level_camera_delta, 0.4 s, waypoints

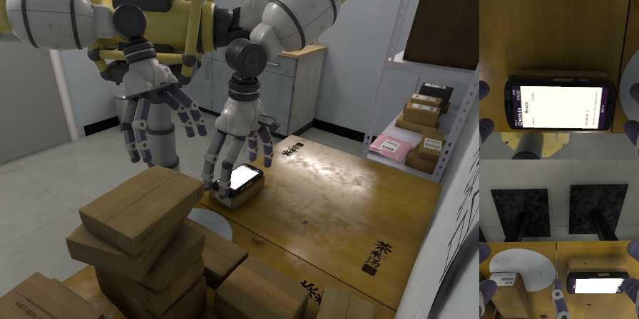R -189 431 841, 30 93 -23, 61 0 79, 189, tips 29 -107 235, 29 107 235, -29 107 234, -29 -107 235. L 22 510 811, 0 100 0, -61 0 -79, 194, tips 30 110 234, 29 -110 235, -29 -110 235, -29 110 234. Camera 591, 2 50 87, 100 -4 0

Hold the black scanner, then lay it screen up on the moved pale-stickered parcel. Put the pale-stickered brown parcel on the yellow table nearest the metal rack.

R500500500500500500499t500499500i500500500m500501501r500500500 L505431519500500500499t500500500i500500500m500500500r500500500
